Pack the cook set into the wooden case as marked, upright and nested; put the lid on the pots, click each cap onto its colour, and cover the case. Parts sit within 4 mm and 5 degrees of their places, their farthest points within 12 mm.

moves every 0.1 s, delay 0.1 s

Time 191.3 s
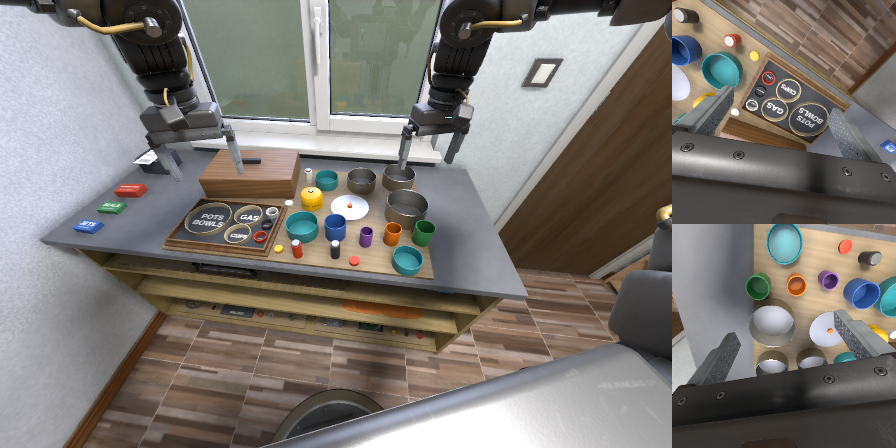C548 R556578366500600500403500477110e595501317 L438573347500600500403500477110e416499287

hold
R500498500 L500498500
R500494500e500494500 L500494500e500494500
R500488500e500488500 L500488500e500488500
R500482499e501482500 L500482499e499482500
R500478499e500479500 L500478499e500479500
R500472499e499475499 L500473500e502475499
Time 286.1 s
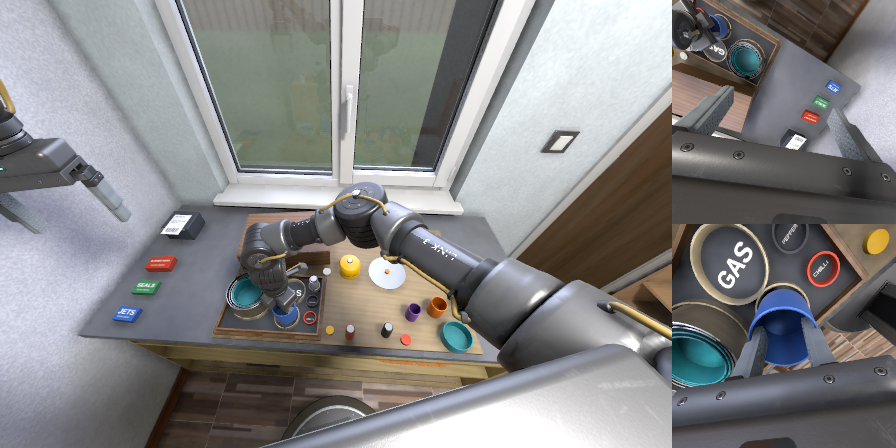C548 R464678321501600500579499438041e518582325 L401573311500600500403500477110e379497253

hold
hold
hold
hold
R500503499
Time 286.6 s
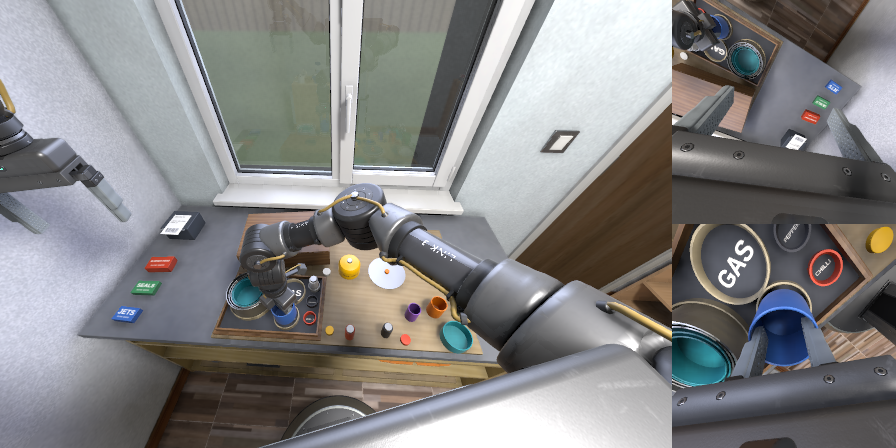C548 R463678321500600500579500438041e517582325 L401573311500600500403500477110e378497253

R500508499
R500512499
R500514500
R500512500
R501510500
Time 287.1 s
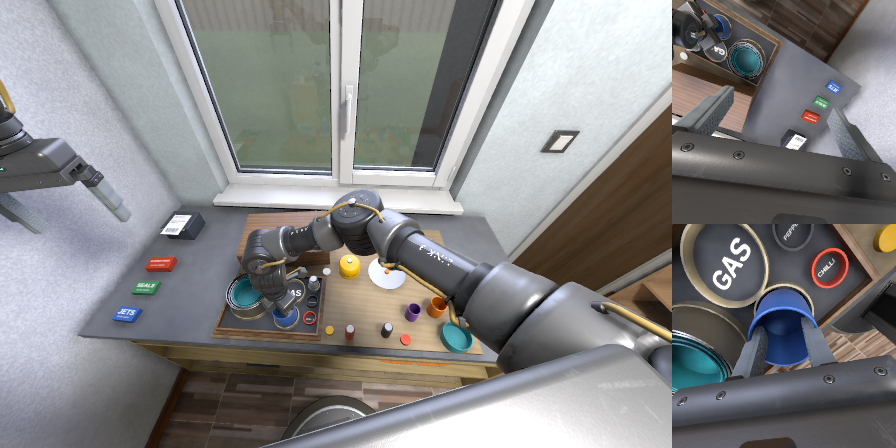C548 R463683321500600500579500438041e517585324 L401573311500600500403500477110e378497253

R501505500
hold
R500500500
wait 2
R500500500501500500490
hold
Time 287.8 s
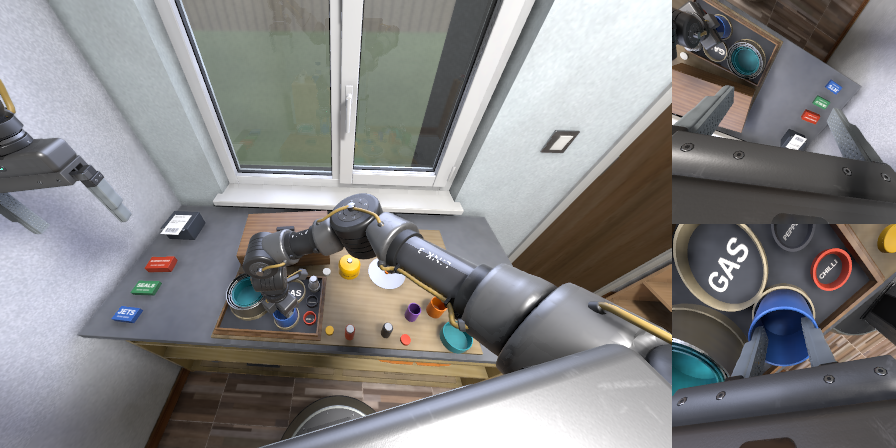C548 R463684321500600500579500438041e516586323 L401573311500600500403500477110e378497253

hold
hold
hold
hold
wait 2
R500494500
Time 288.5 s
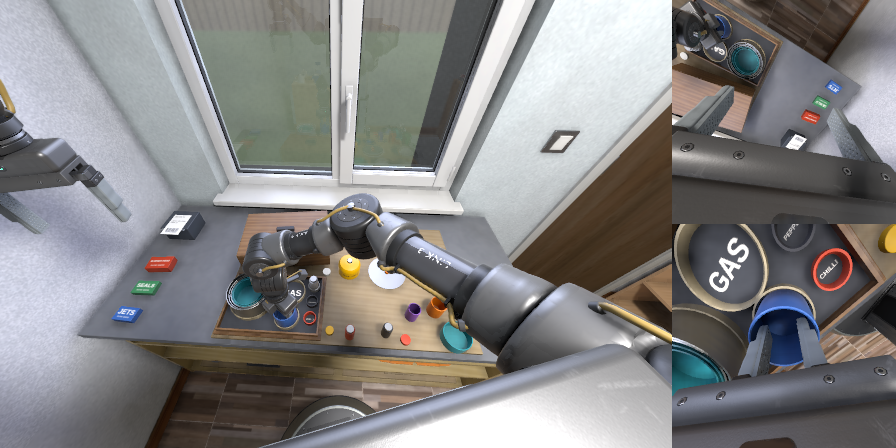C548 R463684321500600501579500438031e516586323 L401573311500600500403500477110e378497253

R500487500
R501475500
R506468500
R522471501
R541482502499500500489e539486524
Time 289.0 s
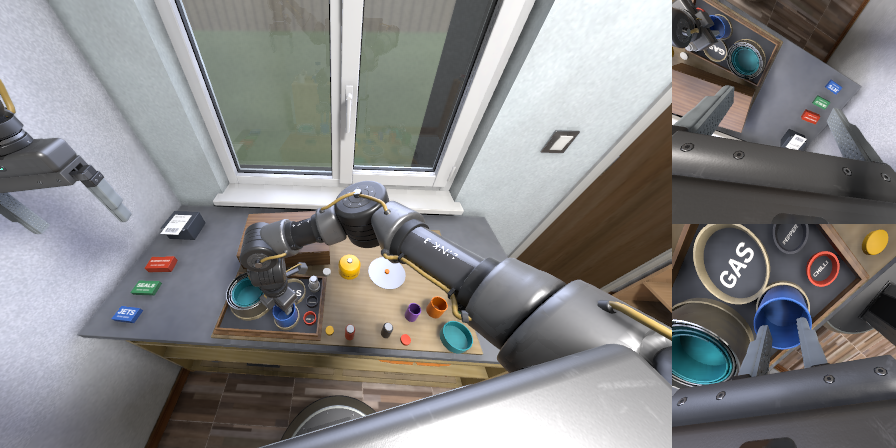C548 R465674321500600501579500438031e519581326 L401573311500600500403500477110e378497253

R554493504
R557498504
R557500504
R558500503
R558501502
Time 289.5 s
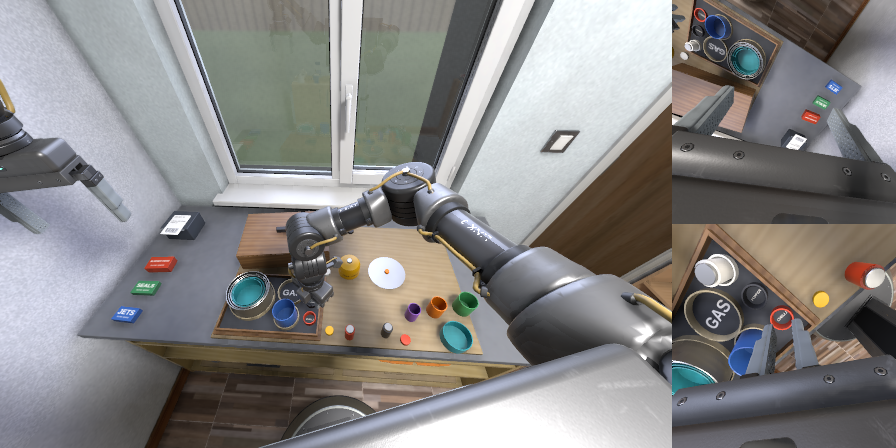C548 R491671323500600500579500438020e541577337 L401573311500600500403500477110e378497253

R557501503e554496508
R558501503e554495505
R557501503e555495502
R557501503
R557501503
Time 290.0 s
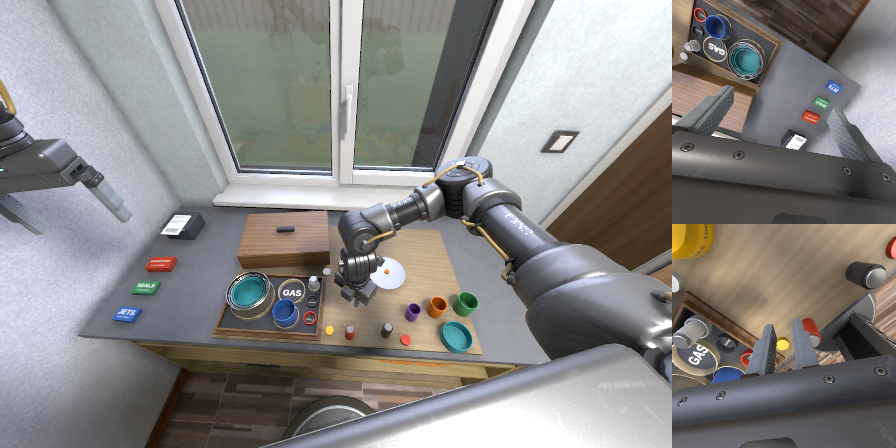C548 R520672325500600500579500438020e569576341 L401573311500600500403500477110e378497253

R557500503
R558501503
R557501504
R558501503e558493479
R557500503e555491476
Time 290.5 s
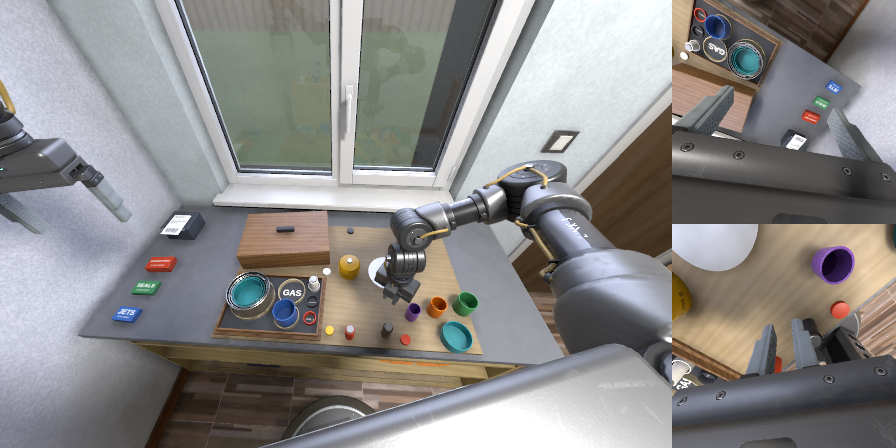C548 R548672327500600500579500438020e599575336 L401573311500600500403500477110e378497253

R557500503e554491472
R557501503e553493468
R556500504e549492466
R557501504e545493464
R557502504e541493463
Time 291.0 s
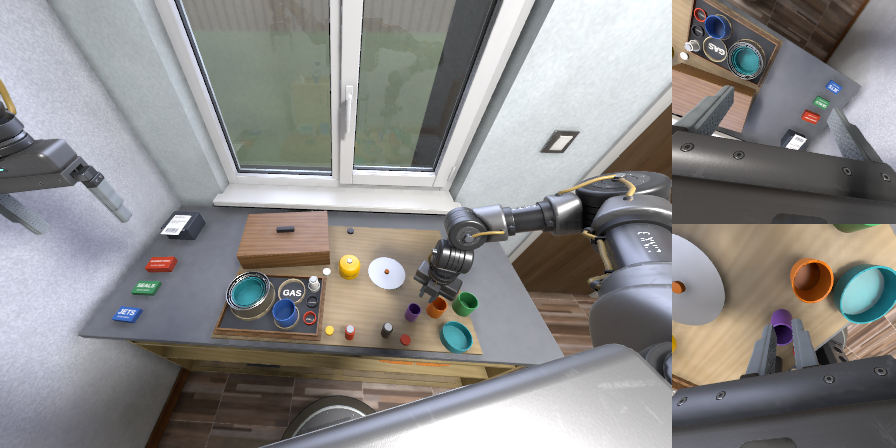C548 R577672329500600500579500438020e626571322 L401573311500600500403500477110e378497253

R557503503e538493462
R556504503e532494464
R552506503e526496468
R548508502e519498474
R535510502
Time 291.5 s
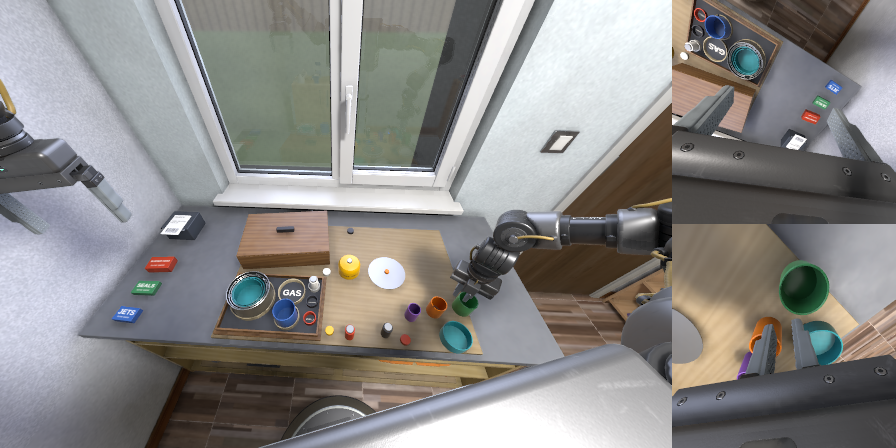C548 R604674331500600500579500438020e643568304 L401573311500600500403500477110e378497253

R522510502
R510507501
R503503500
hold
hold
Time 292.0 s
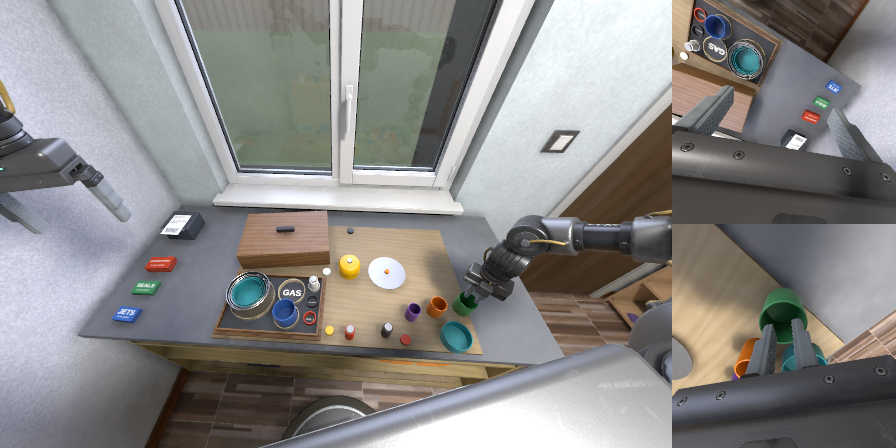C548 R613678331500600500579500438020e646568299 L401573311500600500403500477110e378497253

hold
hold
R499510500
R498519500
R499522500
R500517500
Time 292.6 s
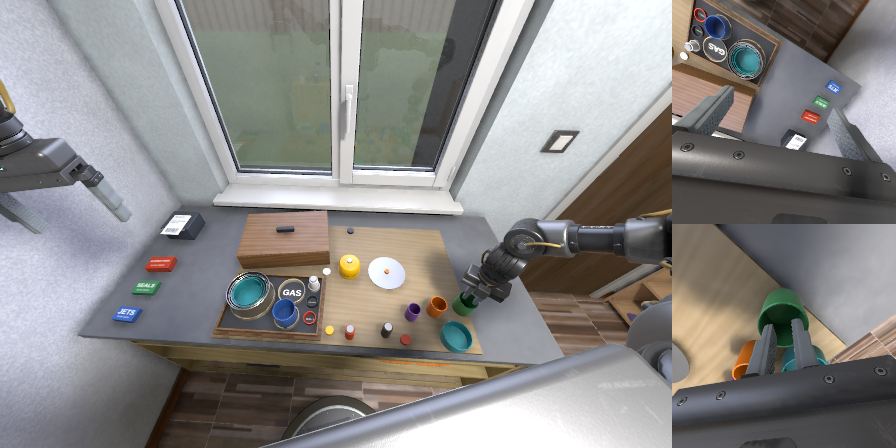C548 R612682331500600500579500438020e645570301 L401573311500600500403500477110e378497253

R500512500
R500508499501500500513
R500504500
R499502499
R500501500
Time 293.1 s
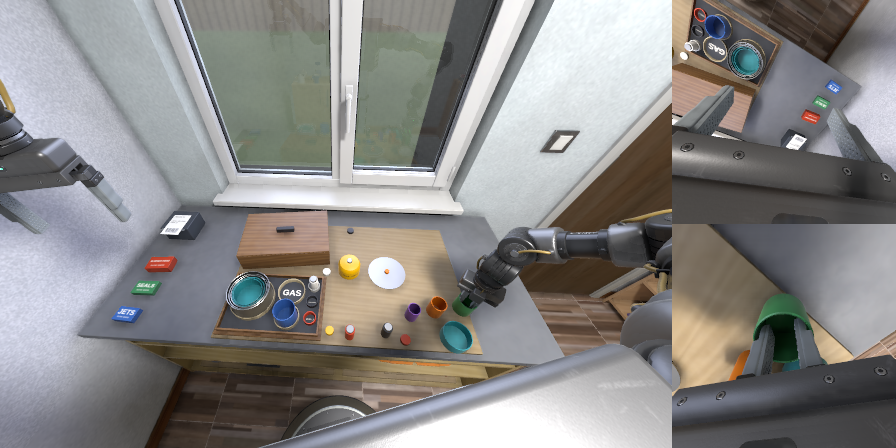C548 R612687331500600500579500438030e644573302 L401573311500600500403500477110e378497253

hold
R500501500
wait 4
R500495500
R499487500
R497475500
R493465499
